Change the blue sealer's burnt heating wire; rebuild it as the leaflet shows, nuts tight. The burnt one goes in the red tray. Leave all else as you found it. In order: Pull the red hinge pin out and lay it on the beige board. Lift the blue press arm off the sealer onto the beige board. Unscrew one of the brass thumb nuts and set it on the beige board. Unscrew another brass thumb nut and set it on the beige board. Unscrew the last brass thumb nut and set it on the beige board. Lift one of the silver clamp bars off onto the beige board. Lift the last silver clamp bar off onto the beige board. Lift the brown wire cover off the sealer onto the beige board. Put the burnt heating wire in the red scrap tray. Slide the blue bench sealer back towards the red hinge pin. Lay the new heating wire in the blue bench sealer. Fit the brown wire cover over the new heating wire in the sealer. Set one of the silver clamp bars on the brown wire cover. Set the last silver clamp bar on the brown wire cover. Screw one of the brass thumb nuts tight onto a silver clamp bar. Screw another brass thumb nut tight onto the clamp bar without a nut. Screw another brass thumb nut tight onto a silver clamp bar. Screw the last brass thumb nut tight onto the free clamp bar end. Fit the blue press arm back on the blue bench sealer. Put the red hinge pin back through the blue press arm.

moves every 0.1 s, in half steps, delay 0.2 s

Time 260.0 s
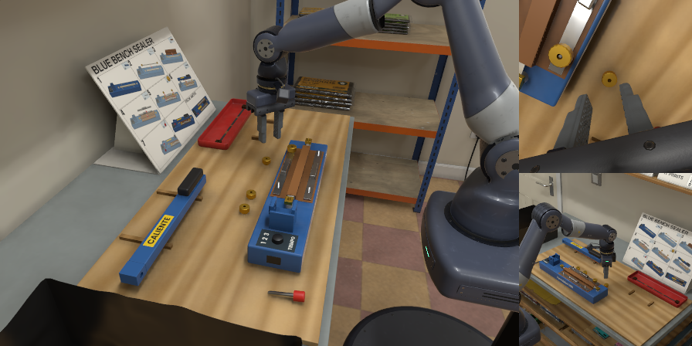C533 R507616471500600500429500430033e574517439

R498528502500464500500
R500516500500488500500
hold
hold
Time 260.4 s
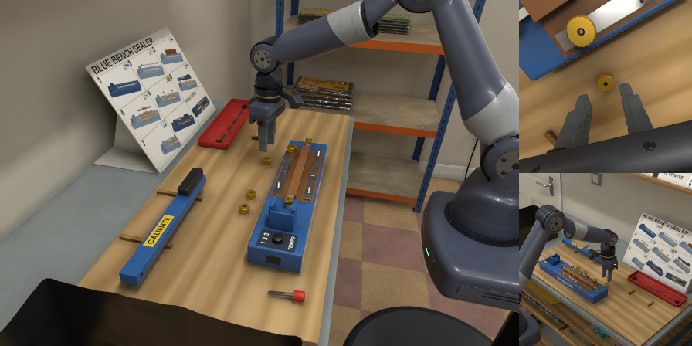C533 R506622472500600500457500410033e571520440

R502514500
R502530500
R502534500
R502530500
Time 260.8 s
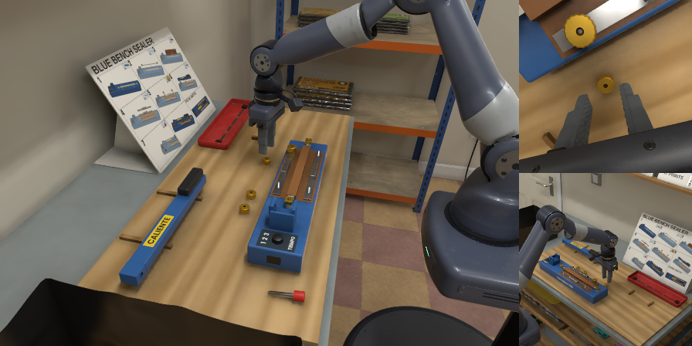C533 R506625472500600500456500410033e570521441

R502526500
R502522500
R502512500
hold
